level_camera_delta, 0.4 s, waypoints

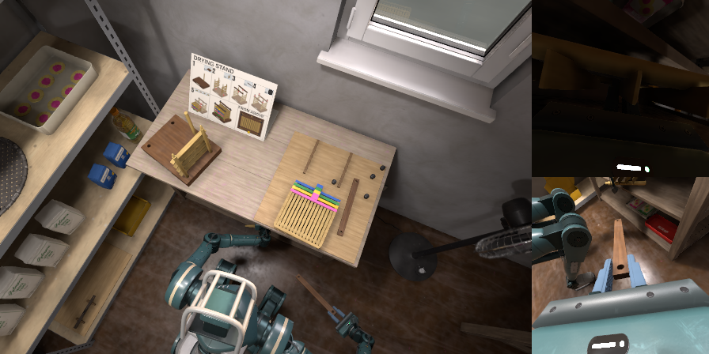R 338 1683 -84, -58 55 60, 76 10 64, 26. L -4 1807 454, 0 51 86, -100 0 1, 7. Base. Camera 1850, 0 93 36, 100 0 0

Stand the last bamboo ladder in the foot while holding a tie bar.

R439481456499510501474 L453484510513528501493 B500500500
